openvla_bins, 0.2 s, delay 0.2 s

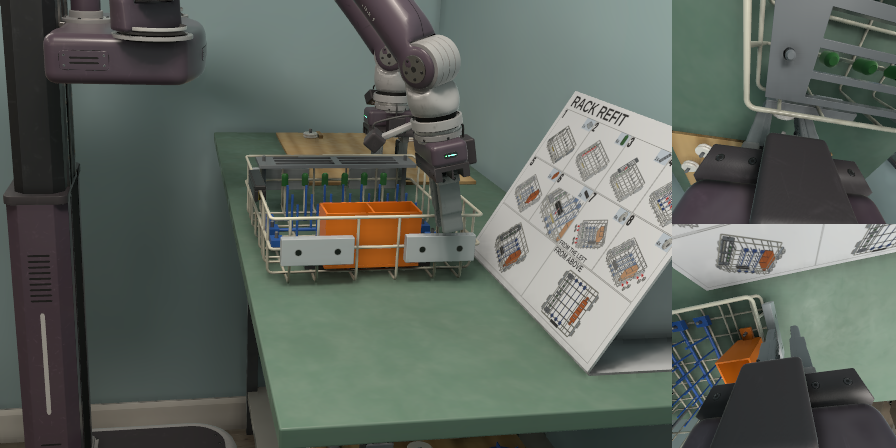R 159 -6 1195, 16 93 34, 19 31 -93, 20. L 98 -98 1613, -4 96 29, -98 2 -20, 34. Base. Camera 459, 4 -95 -31

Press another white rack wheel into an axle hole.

128 128 128 128 128 128 53 128 128 128 128 128 128 134 128 128 128
